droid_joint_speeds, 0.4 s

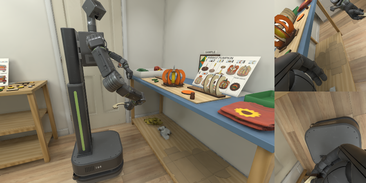R joints 16 44 -59 85 100 -70 68, 264 -119 683, -57 82 0, 0 0 -100, 1, tips 13 31 105, 20 45 105, 6 44 105, -9 36 47, -18 35 43. L joints 78 81 -109 122 88 -30 -27, 383 253 835, 0 0 -100, -50 87 0, 18, tips 13 -24 104, 20 -55 106, 6 -54 105, -8 -34 55, -18 -33 50. Torso joints 707. Base. Camera 84 -1121 1088, 26 92 -28, 96 -28 -1

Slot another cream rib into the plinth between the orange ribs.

[0.01, 0.00, 0.00, -0.01, 0.00, 0.00, 0.00, 1.00, 0.000, 0.000, 0.000, 0.000, 0.000, 0.000, 0.000, 0.000, 0.000, 0.000, 0.000, 0.000, 0.000, 0.000, 0.000, 0.01, 0.01, -0.01, 0.00, 0.00, 0.00, 0.00, 0.77, 0.000, 0.000, 0.000, 0.000, 0.000, 0.000, 0.000, 0.000, 0.000, 0.000, 0.000, 0.000, 0.000, 0.000, 0.000, 0.090, 0.000, 0.000, 0.000]
